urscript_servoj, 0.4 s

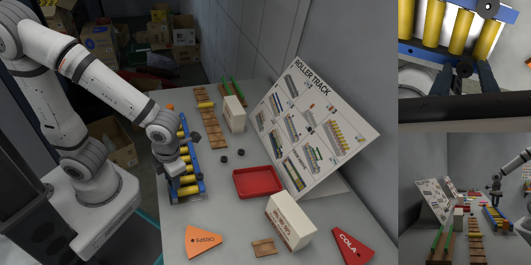R joints 70 -9 138 0 50 131, 160 -272 64, 0 -1 -100, -35 -94 0, 38. Torso joints 360. Base. Camera -152 -588 683, 60 41 -69, 56 -83 -1
servoj([1.2194, -0.1520, 2.4058, 0.0019, 0.8804, 2.2809])
rq_move(167)
set_torso([0.360])
set_base([0.000, 0.000, 0.0000])

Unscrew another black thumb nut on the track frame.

rq_move(218)
set_base([0.000, 0.000, 0.0005])
